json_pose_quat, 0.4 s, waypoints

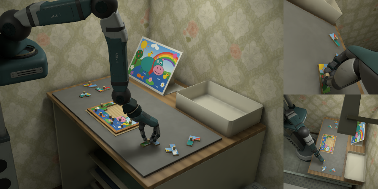R 481 -272 39, 0 0 -100, 83 -56 0, 10, tips 15 34 125, 21 58 126, 4 60 125. Camera -152 -1271 850, 46 77 -45, 86 -50 2
{"arm": {"position": [0.481, -0.272, 0.039], "rotation": [0.001, -0.884, -0.467, 0.002], "gripper": 0.010, "thumb": [0.015, 0.034, 0.125], "index": [0.021, 0.058, 0.126], "middle": [0.004, 0.060, 0.125]}}

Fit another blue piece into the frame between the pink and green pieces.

{"arm": {"position": [0.481, -0.272, 0.037], "rotation": [0.000, -0.884, -0.467, 0.002], "gripper": 0.002, "thumb": [0.015, 0.035, 0.124], "index": [0.021, 0.055, 0.126], "middle": [0.004, 0.052, 0.125]}}
